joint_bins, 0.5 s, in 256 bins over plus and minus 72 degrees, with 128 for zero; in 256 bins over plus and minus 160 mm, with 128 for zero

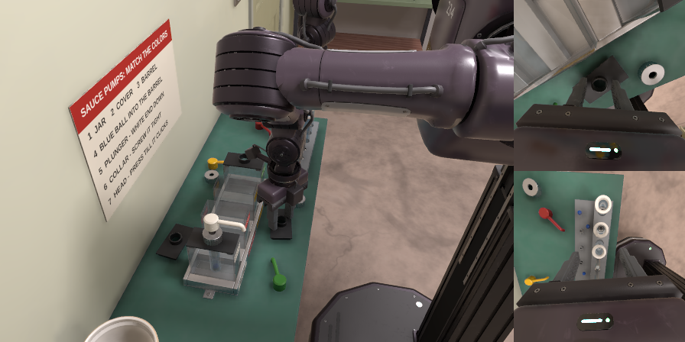R joints 111 66 -129 129 -77 -12 53, 345 -311 883, 2 -17 -98, -99 -13 0, 69. L joints 91 6 -127 100 -53 -5 -33, 364 10 765, 0 0 -100, -57 -82 0, 42. Torso joints 728. Base. Camera 285 657 1434, 16 -76 -63, -98 -21 0

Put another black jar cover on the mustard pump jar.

128 128 128 128 128 128 128 160 128 128 128 127 128 128 128 8 128 128 128 128
